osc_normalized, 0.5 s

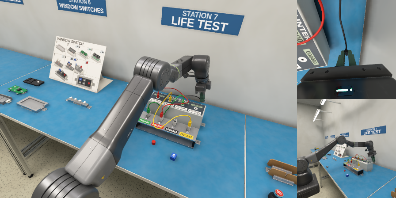R 822 -216 937, 15 -20 -97, 99 1 15, 11. Base. Camera -61 -261 1498, 75 32 -57, 42 -91 4

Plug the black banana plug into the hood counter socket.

[-0.200, 0.003, 0.221, 0.574, -0.078, -0.037, 0.99, 0.000, 0.000, 0.000]
